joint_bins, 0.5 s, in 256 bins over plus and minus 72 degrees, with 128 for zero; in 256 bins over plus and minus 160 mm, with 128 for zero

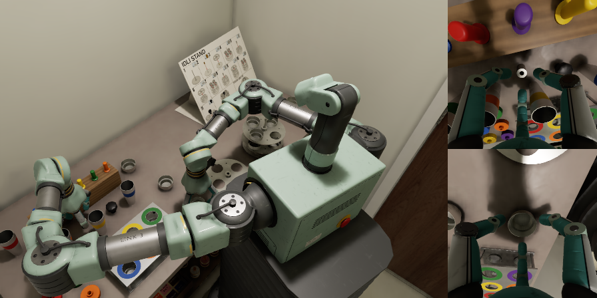R joints 89 -14 -99 100 -122 97 89, 303 167 48, 0 0 -100, -100 7 0, 65, tips 0 -40 146, 35 20 147, -35 21 147. L joints 91 81 -97 97 -117 93 -66, 429 516 70, 9 -5 -99, 58 -81 10, 43, tips 0 30 147, 25 -15 146, -25 -15 146. Torso joints 355. Base. Camera -270 469 969, 57 -40 -72, -53 -84 4

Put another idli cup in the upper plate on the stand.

127 128 127 128 127 127 129 88 128 133 128 123 125 128 133 125 128 128 128 128 128 128 128 128 77 128 128 128 128 128 128 128 128 128 128 128 128 128
